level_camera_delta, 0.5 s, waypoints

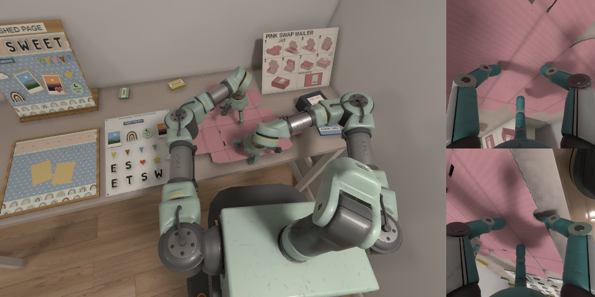R 155 788 489, -10 93 35, -70 18 -69, 56, tips 0 -36 138, 31 18 138, -32 18 138. L 112 786 675, 6 98 17, -99 4 16, 75, tips 0 46 147, 39 -23 147, -39 -23 146. Base. Camera 822, 6 85 52, 100 -7 0

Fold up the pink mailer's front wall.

R500496499500500500499i500501500m500500499 L504530485498538505501t500500500i500500500m500500500 B500500500
